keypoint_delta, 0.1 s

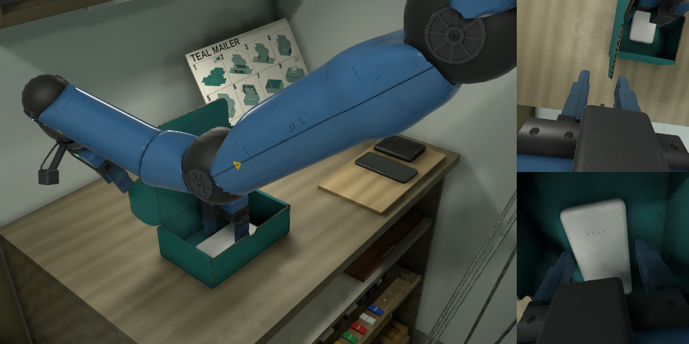R -77 752 943, 0 100 0, -75 0 66, 82. L -265 557 873, 28 89 36, 74 4 -67, 35. Base. Camera 774, -1 53 85, 100 1 0

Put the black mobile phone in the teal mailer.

R503465498496502504496498504 L500500500 B500500500
